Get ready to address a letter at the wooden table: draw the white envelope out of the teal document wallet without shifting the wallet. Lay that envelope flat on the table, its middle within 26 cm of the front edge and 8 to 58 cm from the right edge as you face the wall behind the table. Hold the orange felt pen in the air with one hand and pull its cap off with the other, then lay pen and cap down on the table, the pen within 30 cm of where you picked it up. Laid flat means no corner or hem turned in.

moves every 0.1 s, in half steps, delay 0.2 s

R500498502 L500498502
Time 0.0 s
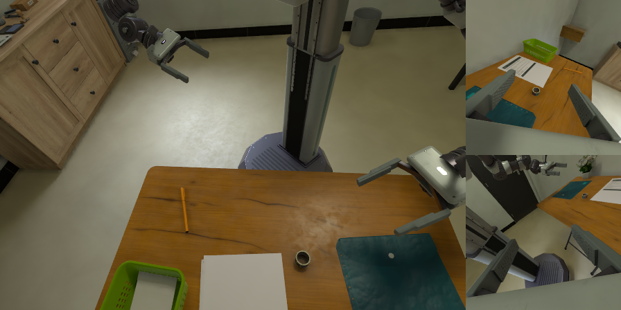C552 R461612421582536455448515416104e417574513 L558622305409530471471504595104e633581387

hold
Le490516502
R501500504 Le482528503
L497498505498502498460
L487496508497504496460
L470492513495508493460
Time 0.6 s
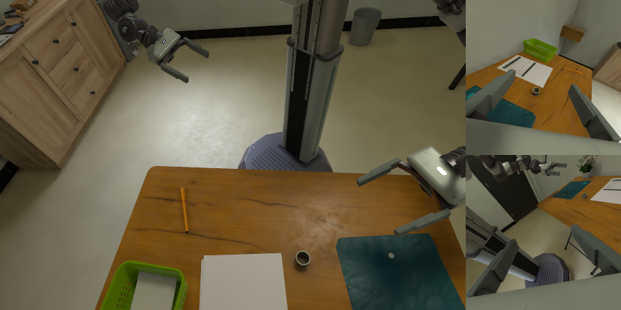C552 R461611421582536456448515416104e417574513 L558622305409530471470504595104e631583387

L452488516492512487460
L434484521489518482460
L419482527486522476460
L414482530486524474463
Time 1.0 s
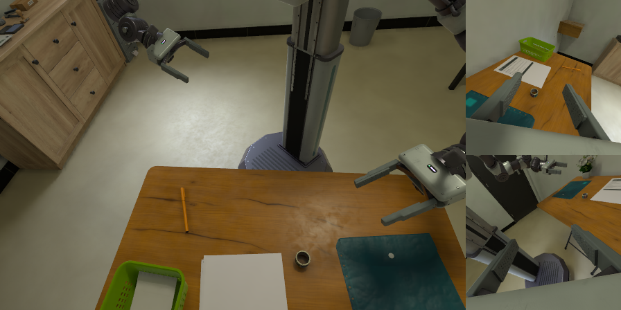C552 R461612421582536456448515416104e417573513 L553621307409532473474507596078e630583385

L414482530486524474500
L417482527483526472500
L419484527483526472500
L419482527483526472500
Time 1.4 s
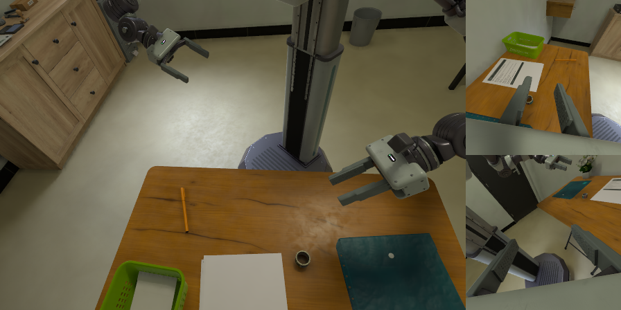C552 R461612421582536456448515416104e417574513 L534618312413547485495521598038e629579375

L423484526486526474500
L425482526486526474500
L427482526484526474500e439422396
L437484524484522476500e437416407
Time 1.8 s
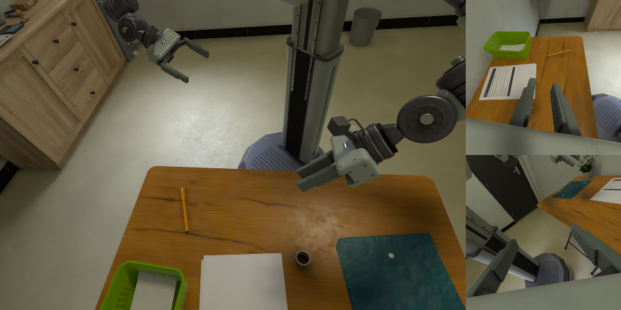C552 R461612421582536456448515416104e417573513 L519615316421561493515530594028e623570357

L458488515489516483500e449426433
L473490510494510489500e457456456
L479492509496508490500e459492470
L477492510494510491500e452524475
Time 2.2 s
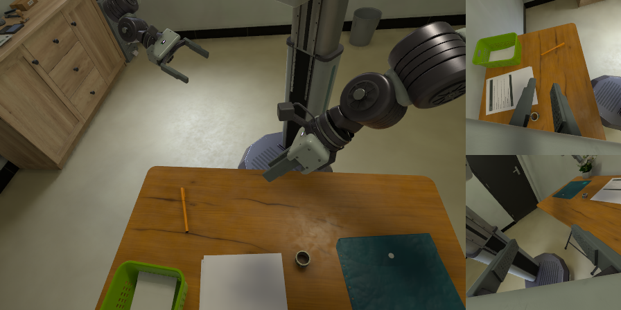C552 R461612421582536456448515416104e417574513 L504613321433574499538535586028e611554339

L471492511492512489500e440548477
L460490514492514485500
L448488516489518482500
L442486517489520480500e376522459
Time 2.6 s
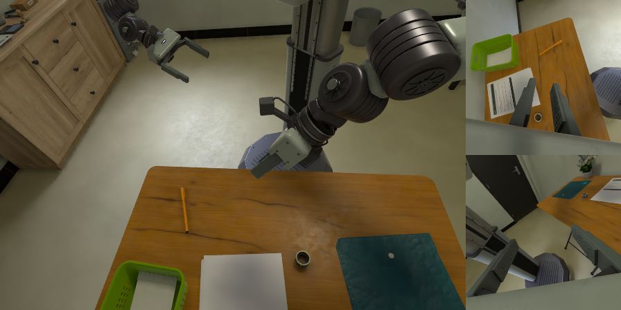C552 R461612421582536456448515416104e417574514 L499611323439579500546536581028e602557334

L442484519489520480500e384480458
L444482519486520478500e392444458
L442482519486520478500e393426464
L440482518486520478500e384416474
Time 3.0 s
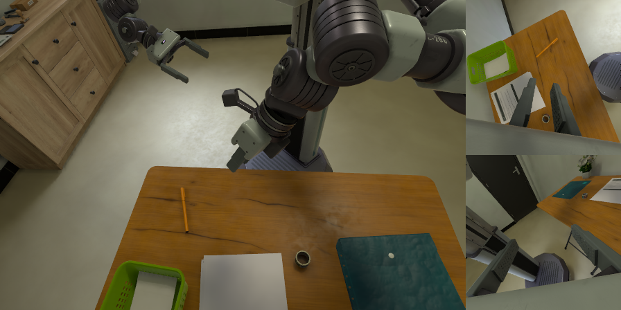C552 R461612421582536456448515416104e417574514 L488610326450587501561534572028e580561326

L436482516486522476500e372408484
L430480517484524474500e364406497
Re500502498 L426476518483526472500e355408515
L422474520483526472500e351410534
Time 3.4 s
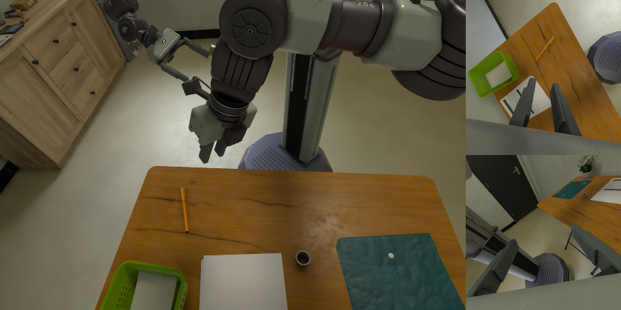C552 R461612421582536456448515416104e417573514 L475607329465594499576529558028e557544320

L420474521483526472500e348416552
L420476521483526472500e355418570
L428478520484522476500e367428582
L436478516487520480500e390440584
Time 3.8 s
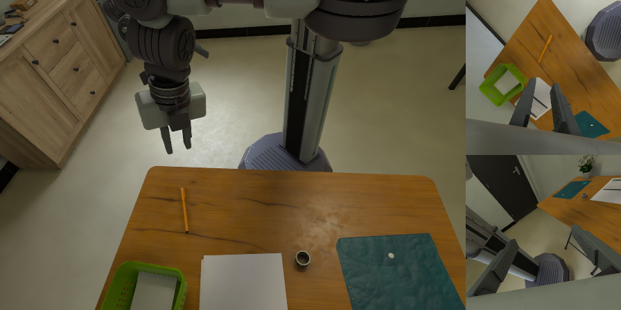C552 R461612421582536456448515416104e417574514 L459602332484598493590518539028e527526326

L453482511490514487500e414460572
L468488505493510493500e443480552
L488494500495504497500e468494529
hold
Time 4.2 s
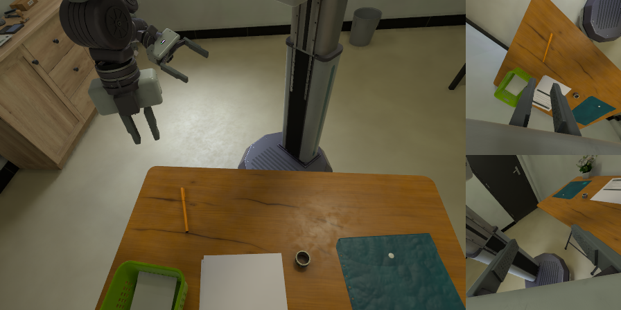C552 R461612422582536456448515416104e417573514 L445598336497599485597506525028e505513342

L504498499500500500500
hold
hold
hold
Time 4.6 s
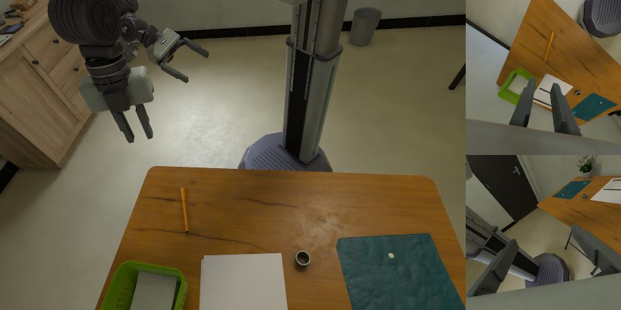C552 R461612421582536456448515416104e417574514 L443597336499599483597505523028e501511345

hold
L506498501
hold
L506498501
hold
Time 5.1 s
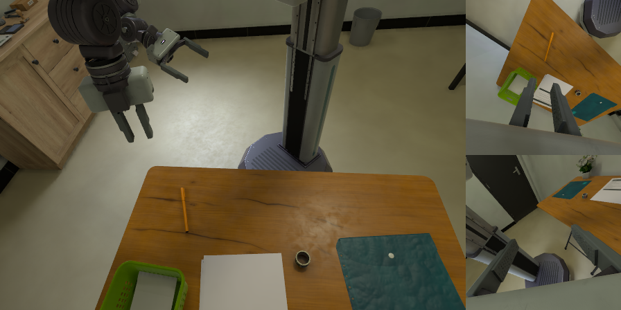C552 R461612422582536455448515416104e417574514 L442597336499599483597505523028e501512345

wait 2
R504502499 L504502499
R504508499e499510494 L504508499e496512503
R504516499e499520496 L504516499e496522503
R502524500e497528496 L504526501e497530505
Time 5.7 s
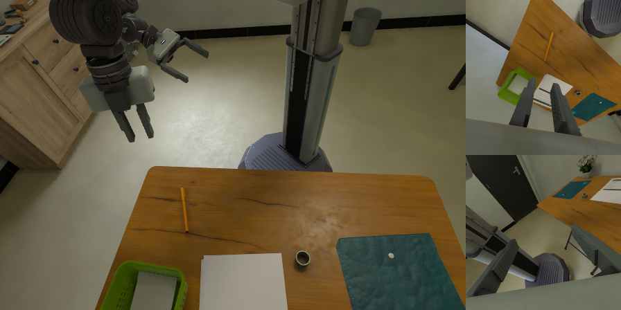C552 R461612421582536456448515416104e417574514 L443598336499599483597505523028e501512345

R502532500e497536496 L502532502e495538505
R502542502e499544496 L502542502e494546503
R504548501e501546494 L504548499e494550501
R504550499e501544492 L504550499e496550501
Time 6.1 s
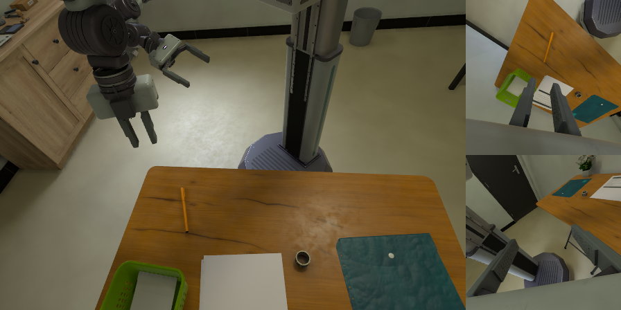C552 R461617421582536455448515416104e417579514 L443603336499599483597505523028e501517345

R504546499e499542492 L504546499e496548501
R502540500e497540494 L504540501e496544503
R502540500e497542496 L504540501e496544503
R502542500e499544496 L504542501e494546503
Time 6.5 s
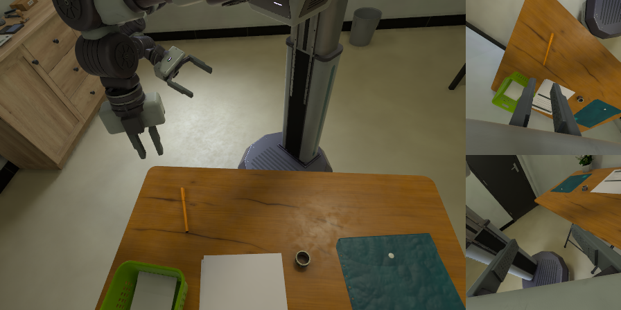C552 R461627421582536456448515416104e417588513 L443613336499599483597505523028e501527345

R504540501e499544496 L502542500e494546503
R504538499e499542496 L502538500e494544503
R502542500e499542494 L504540499e496546503
R502540500e499542494 L504540501e496546503
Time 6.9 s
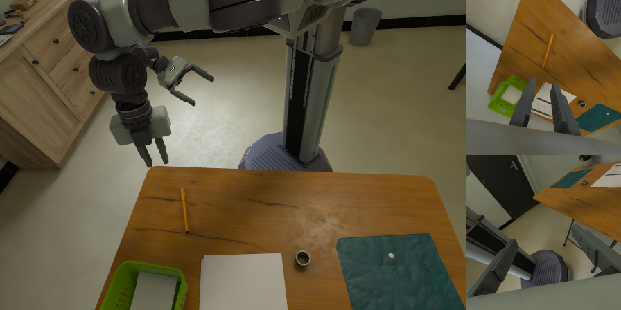C552 R461636421582536455448515416104e417597513 L443622336499599483597505523028e501535345

R502538500e497542496 L504540501e496544503
R504540499e497544496 L502542500e496546503
R504546501e499546496 L502546500e494550503
R502544502e499544496 L502544500e494548503
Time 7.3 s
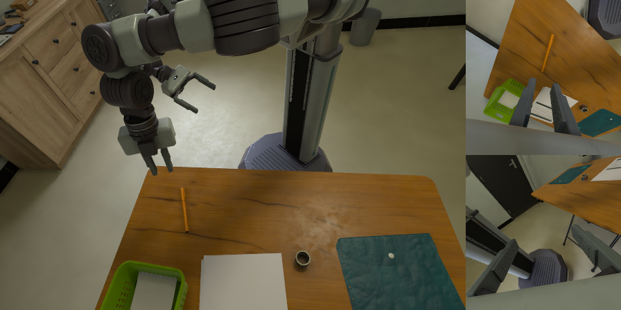C552 R461644421582536456448515416104e417606513 L443629336499599483597505523028e501544345

R502540500e499542496 L504540501e496544503
R502538500e499542496 L504538501e496544503
R504538499e499542496 L504538499e496544503
R504540499e499542494 L502540500e496544503
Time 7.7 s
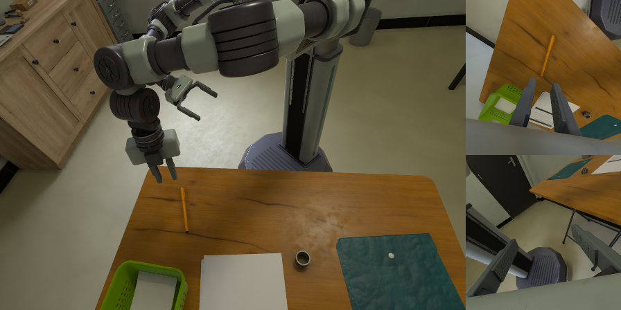C552 R461654421582536456448515416104e417615513 L443640336499599483597505523028e501553345

R502540500e499542496 L502540500e496544503
R502540500e499542496 L504540501e496546503
R502540500e497542496 L504540501e496544503
R502544502e499544496 L504544499e496548503
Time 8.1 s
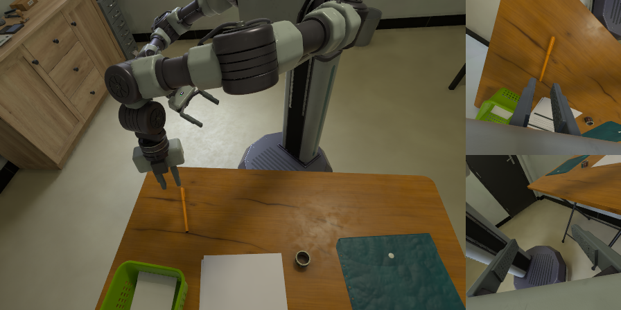C552 R461662421582536456448515416104e417623513 L443648336499599483597505523028e501562345

R502542502e499544496 L502542500e496546503
R502540500e499542496 L502540500e496546503
R504540499e499542496 L502540502e496546503
R502540500e499542496 L504540501e496544503
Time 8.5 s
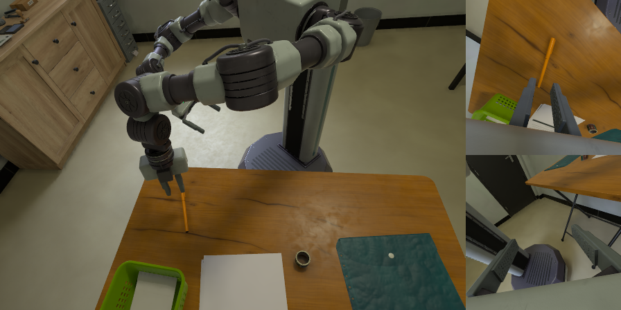C552 R461671422582536456448515416104e417632513 L443657336499599483597505523028e501570345

R502540500e499542496 L504540499e496544503
R502536500e497542496 L502536500e496542503
R504530499e498540498 L502530500e497540505
R502522500e498532498 L502522502e497532505
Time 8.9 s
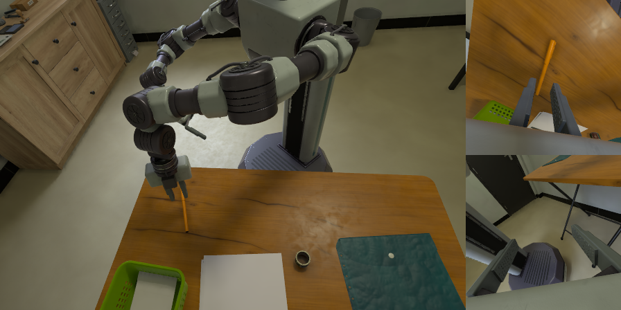C552 R461680421582536455448515416104e417641513 L443666336499599483597505523028e501579345

R502514500e499522496 L504514501
R502506500e499508496
hold
hold
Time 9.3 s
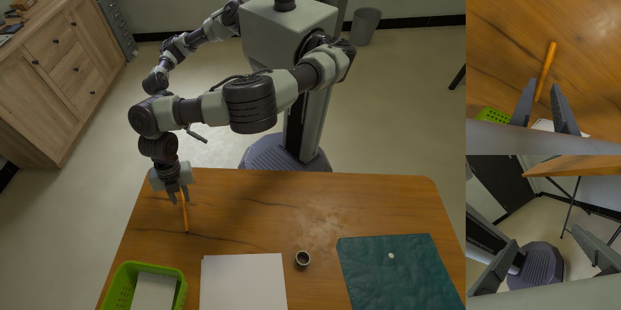C552 R461685421582536455448515416104e417647514 L443671336499599483597505523028e501585345

L502502500
L502504498
L502508498e497500505
L504510497e497498505
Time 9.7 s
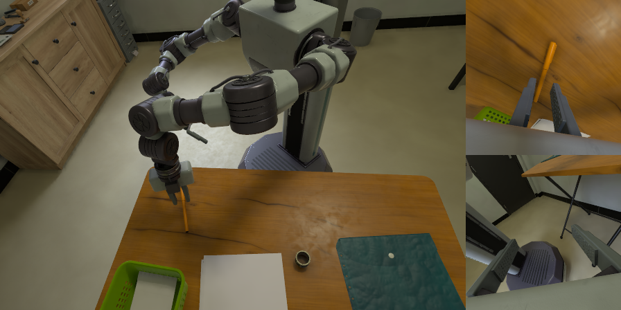C552 R461685421582536455448515416104e417647514 L443671336499599483597505523028e501585345

L501510496e497498505
L501510496e495500505
L501510496e497500505
L502510498e498504502
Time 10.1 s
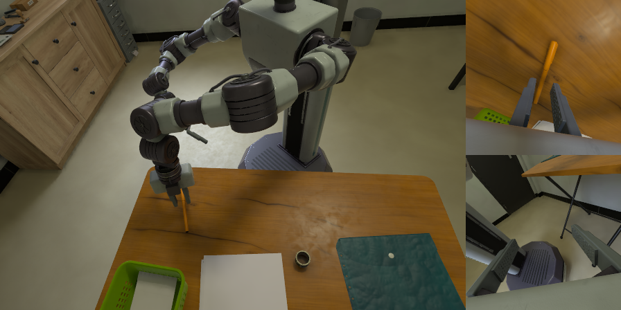C552 R461685421582536456448515416104e417647514 L443673335499599483597505523028e501585346

L504510497e496504503
L502512498e498504502
L502510498
L502510500
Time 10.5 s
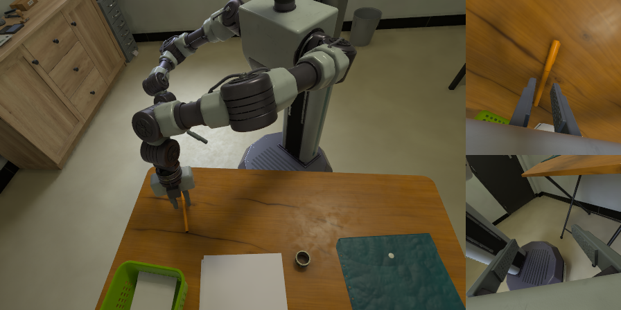C552 R461685421582536456448515416104e417647514 L443675334499599483597505523028e501584346

L502510500
L504512499500500502500
L504512499
L504510499
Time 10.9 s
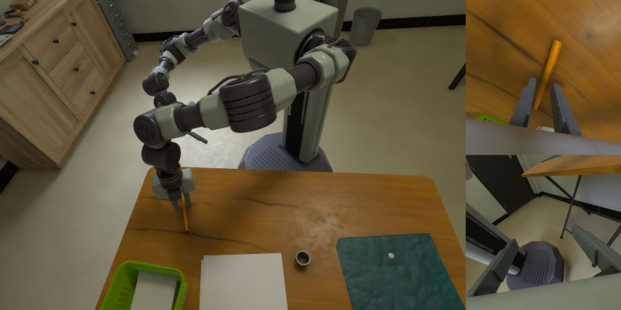C552 R461685421582536456448515416104e417647514 L443678334499599483597505523028e500585346

L502510502
L502510502
L502498500
hold
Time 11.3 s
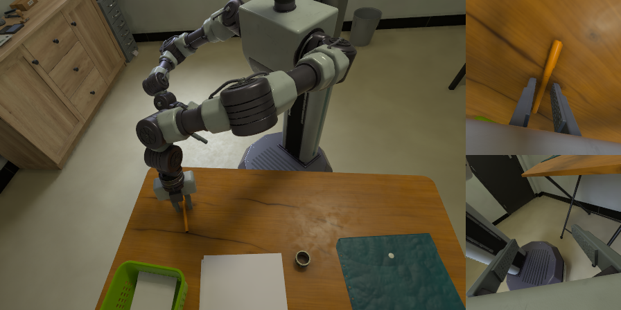C552 R461685421582536456448515416104e417647514 L443680334498599483597506523028e501587346

hold
hold
L502498502
hold
L502498502500500500472
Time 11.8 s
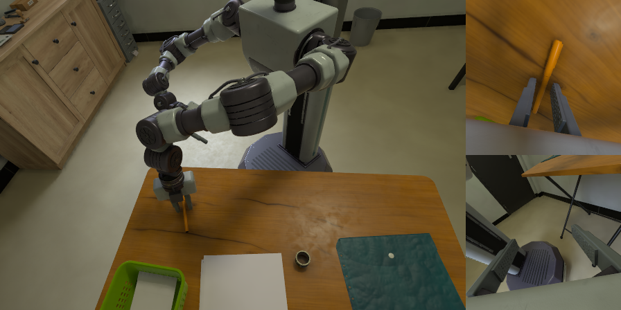C552 R461685421582536456448515416104e417647514 L443680334498599483597505523028e500587346

hold
hold
hold
hold
hold
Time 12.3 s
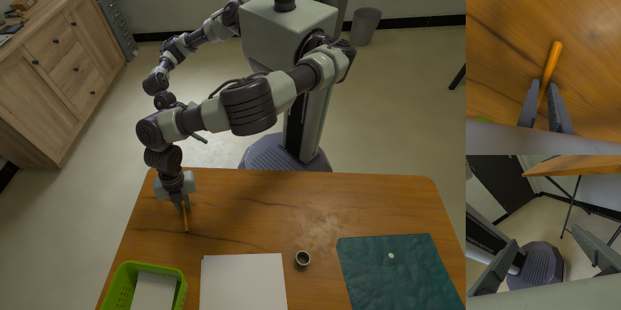C552 R461685421582536456448515416104e417647514 L443680334499599483597505523013e500587346

hold
L502500500
L502502500
hold
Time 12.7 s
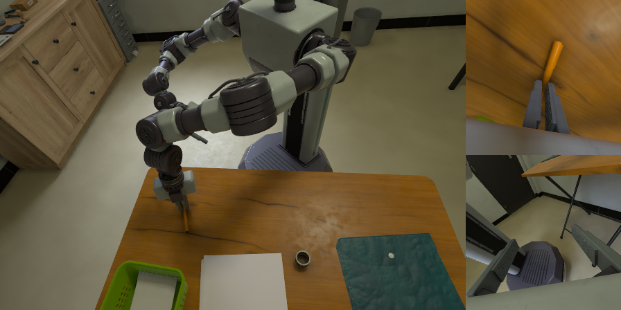C552 R461685421582536456448515416104e417647514 L443680334499599483597505523009e500587346

L502504502
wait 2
L504494501
L504480501502498500500
L508460499502492500500
L515448496502484500500e503470508
L524456496504474497500e504470510
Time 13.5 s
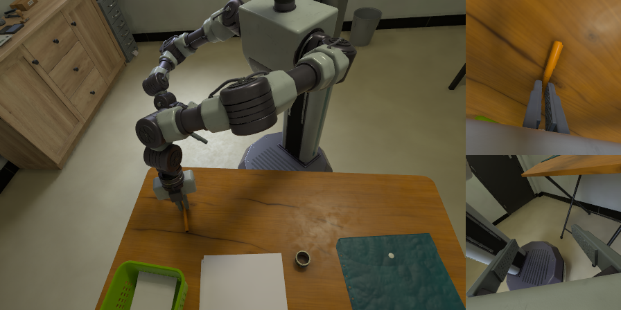C552 R461685421582536456448515416104e417647514 L443679334499599484597505524009e501586346

L527470494505466495500e498482511
L527482494505462495500e497492507
L527486494505460495500e499492506
L530488495506462497500e502492502
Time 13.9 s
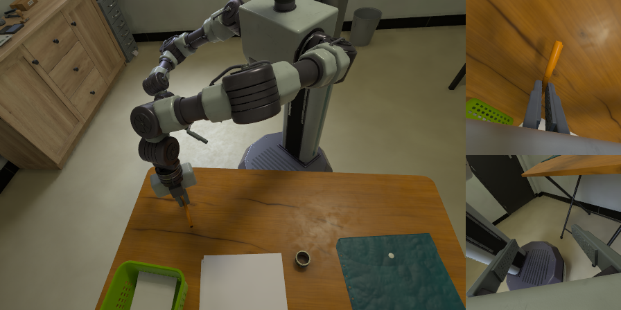C552 R461685421582536456448515416104e417647514 L447670333503599486592503540009e502580347

L530488495506462497500e502492502
L530486495505462495500e501492504
L528486496505460495500e498498502
L526486496505460495500e502498502
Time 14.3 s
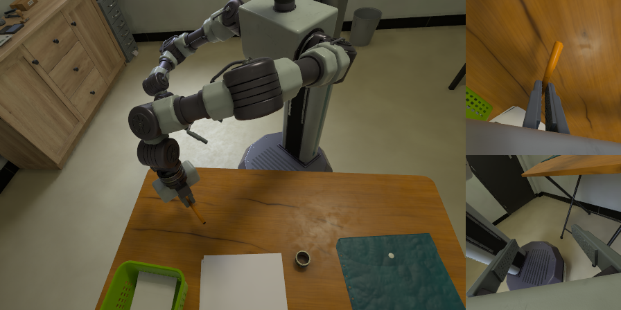C552 R461685421582536456448515416104e417647514 L452668332508599492577499564009e504577347

L528488496506462497500e504494499
L528488496506462497500e506496497
L528488498506460497500e507496495
L526488498506460497500e509494494
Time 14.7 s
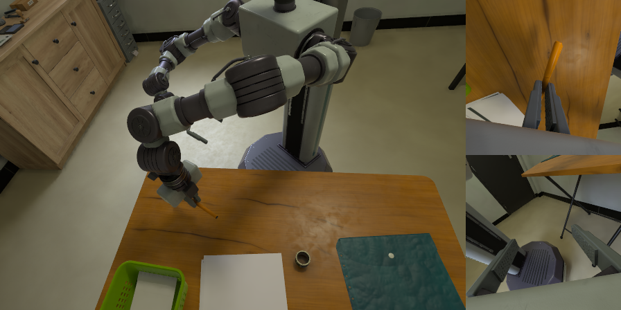C552 R461685421582536456448515416104e417647514 L457665331513599499556494582009e505576347

L526488498506462497500
L528488496506462497500
L528490496506462499500e518496489
L528490498506462499500
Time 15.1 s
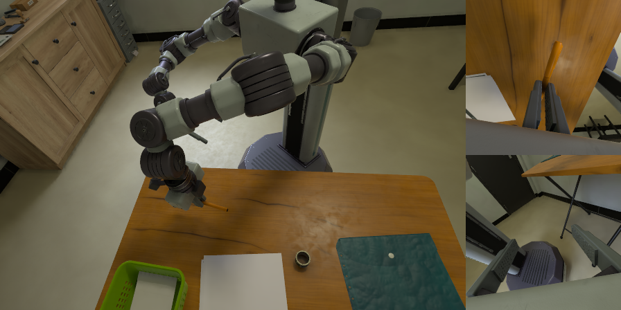C552 R461685421582536456448515416104e417647514 L462663330514599506531489595009e508574345

L528488498506462499500
L526488498506462499500
L526490498506460501500e533502477
L526492496506462501500e537496480
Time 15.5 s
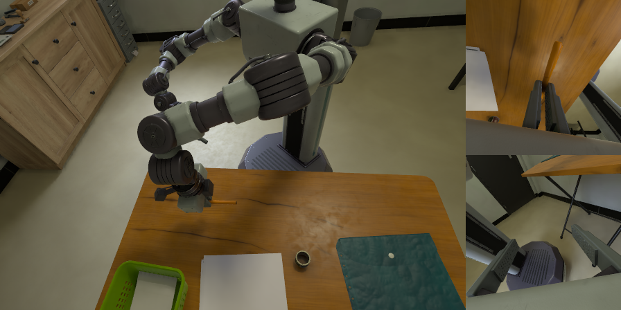C552 R461685421582536456448515416104e417647514 L467661329512598514504485599009e514573341

R504498499500500500460 L526490496506462501500e539498480
R507494493500504500460 L526492498506460501500
R511486482498508502460 L524492498507460503500
R520474462496516503460 L524492496507462503500
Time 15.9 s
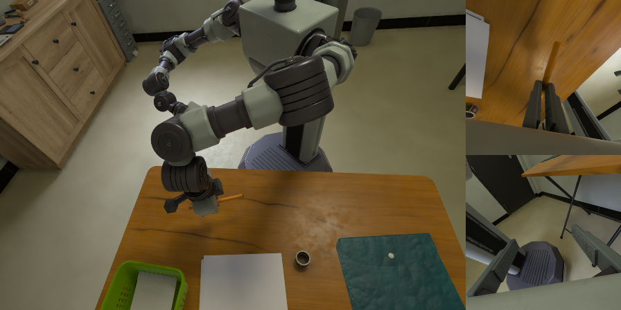C552 R461685421582536456448515416101e417647514 L472659329507597521476481595009e523572336

R532462444496524503460 L524492496505462503500
R541450429495530505460 L524494496505462503500
R545440416495536505463 L524494496505462503500
R548436409493540505500 L524494496507460503500
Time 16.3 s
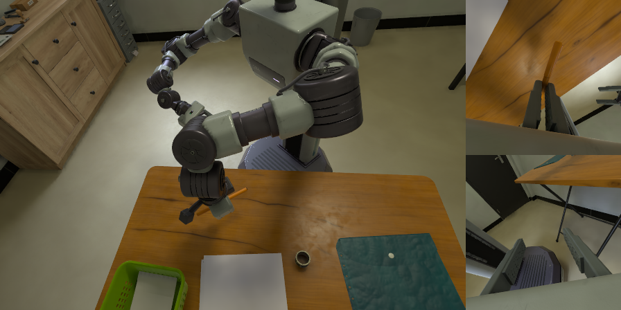C552 R465681414576536447439513422067e418650514 L476657328499597526451477584009e535575330

R548436409493542505500 L523494494505460505500
R547436412493542505500 L521494495505462505500
R546434410493542505500 L521494495505462505500
R546440406493542505500 L521494495505460503500
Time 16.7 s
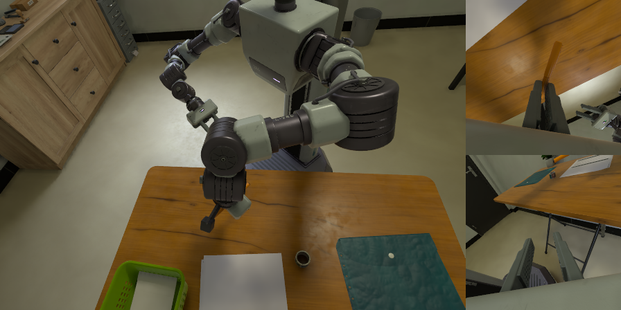C552 R474669396558537428421507440031e420656507 L481657327488595527430473566009e547578326

R543446402492542503500 L523494494505460503500
R543454400494540503500 L521494495505462505500
R541462398497538505500 L521494495505462505500
R538472395497536505500 L524494496505462505500
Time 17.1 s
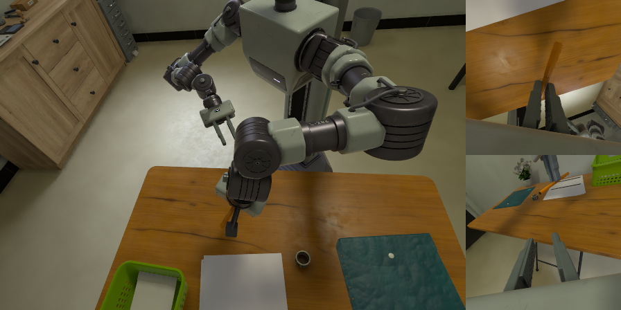C552 R482658379537535414408503462030e422661481 L485656325479594526417469546009e560582324

R534482395496534503500e577502372 L523494494503464506500e551512502
R530490406498530502500e579518409 L520494497503468504500
R524494423500524502500e559512436 L516492497503472504500
R514500449500516502500e528494461 L512494498502480502500
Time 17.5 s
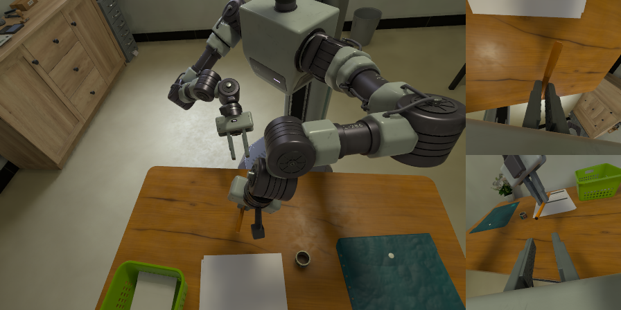C552 R491651355510533406401501489030e434660450 L490655323468592521408464518009e572586324

R507500468500510500500e502478473 L508496501502488500500
Re494480487 L502498502
R500496498498502500500e495490497
Re496496501
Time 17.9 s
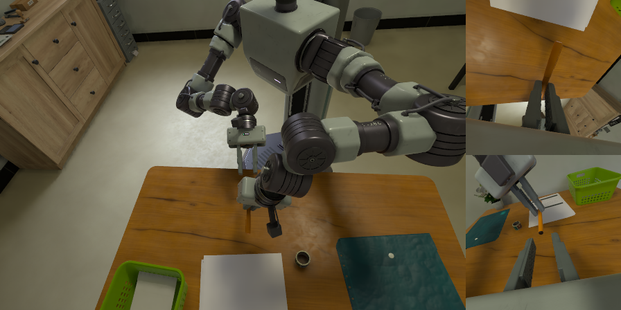C552 R495652342498533406400500502030e442660440 L493654322464591518407463503009e578588324

hold
hold
hold
hold
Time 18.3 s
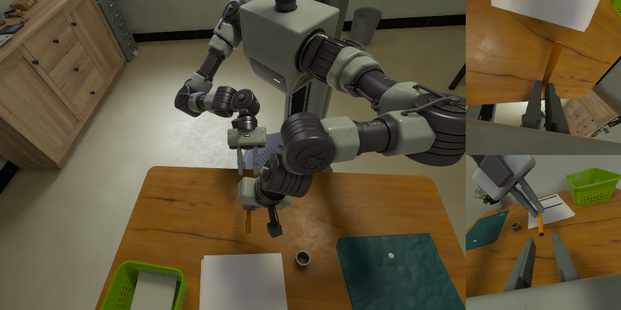C552 R495651342497533406400500503030e441659439 L493654322464592518407463503009e578588324

R501496504 L499498504
hold
L499498504
hold
hold
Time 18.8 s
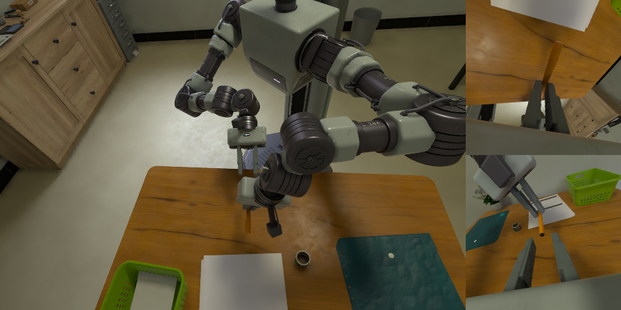C552 R495651342497533405400500503030e441659439 L492654322464592518407463503009e577588324

R501498492500500500494
R501498480
R501498465
R501498455
R502500459
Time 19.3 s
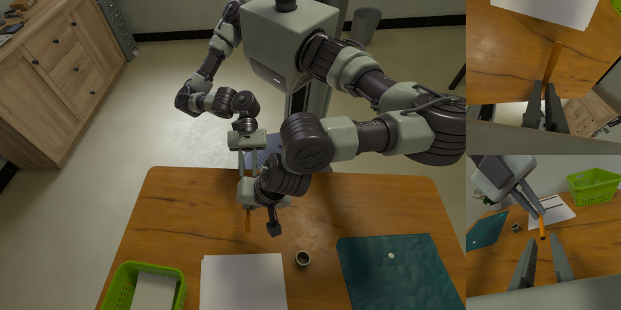C552 R495651340497533406400500503024e441658438 L492654323464592518407463503009e577588324

R500498472
R500498488
hold
hold
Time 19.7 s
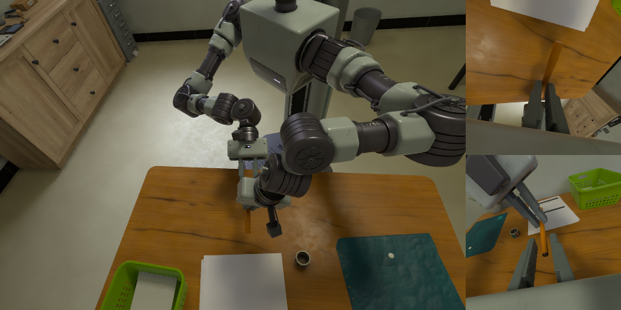C552 R495651331497533406400500503024e442654434 L492654322464592518407463503009e577588324

R501498504500500500476
hold
hold
hold
hold
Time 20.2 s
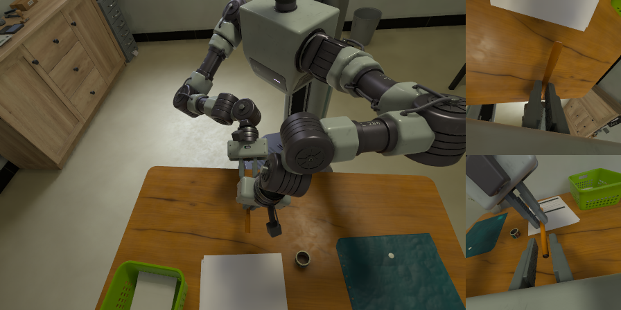C552 R495651331497533406400500503022e442653433 L492654323464592518407463503009e577588324

L498496502498498502500
hold
hold
hold
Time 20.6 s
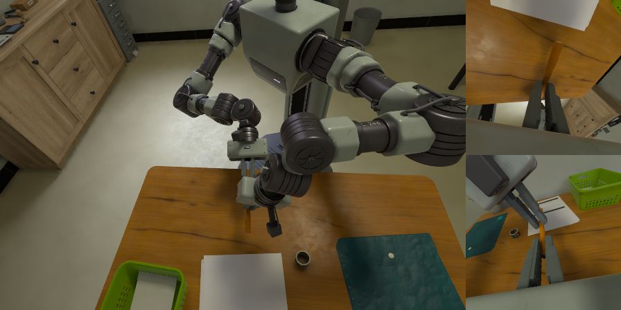C552 R495651331497533406400501503009e442653433 L492654323464591518407463503009e578588324

hold
L498498502500500500521
hold
hold
hold
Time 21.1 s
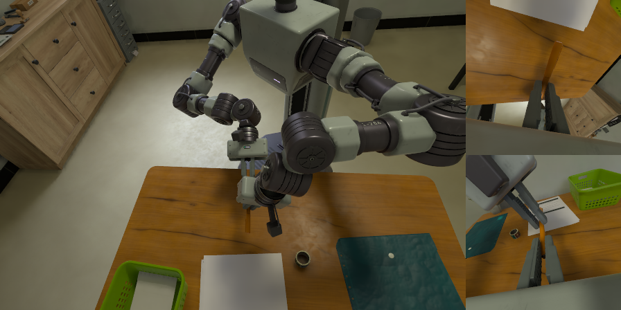C552 R495651331497533406400500503009e442653433 L492654323463591518407462503010e578588324

hold
hold
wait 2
L504494501500500500524
L506486501
